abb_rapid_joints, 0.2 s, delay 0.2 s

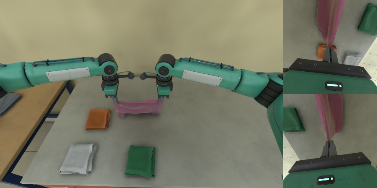R joints 81 31 -85 102 82 -92 -20, 564 -99 995, 0 -1 -100, 100 1 0, 4. L joints 89 36 -95 104 88 -85 -22, 564 133 997, -1 0 -100, -100 0 1, 4. Torso joints 690. Base. Head 0 46. Camera 137 0 1482, 69 0 -72, 0 -100 0
T_ROB_R: MoveAbsJ [81.1,31.2,-85.3,102.4,82.2,-92.0,-19.5], vmax, fine, tool0;
T_ROB_R: g_MoveTo 4.1;
T_ROB_L: MoveAbsJ [89.0,35.9,-95.1,104.1,88.0,-84.6,-21.9], vmax, fine, tool0;
T_ROB_L: g_MoveTo 3.9;
Set_torso [690.1];
Set_base [0.0,0.0,0.0];
Set_head [-0.1,45.8];

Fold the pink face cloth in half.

T_ROB_R: MoveAbsJ [77.0,33.0,-87.4,108.9,78.1,-89.7,-14.4], vmax, fine, tool0;
T_ROB_R: g_MoveTo 1.7;
T_ROB_L: MoveAbsJ [85.2,37.7,-97.2,110.5,83.2,-81.9,-16.5], vmax, fine, tool0;
T_ROB_L: g_MoveTo 2.8;
Set_base [0.0,-0.2,0.0];
